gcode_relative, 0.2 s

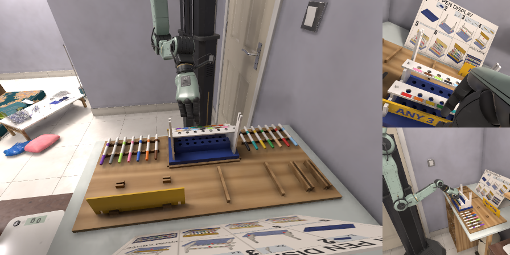R 159 448 102, -12 15 -98, 58 81 5, 3, tips 20 40 149, 21 72 150, 8 53 90, -13 49 79. Base. Camera 453 913 489, -39 -68 -62, -86 51 -1

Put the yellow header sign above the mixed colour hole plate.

G91 G1 X0.0 Y0.0 Z0.0 A0.0 B0.0 C0.0 S3.6
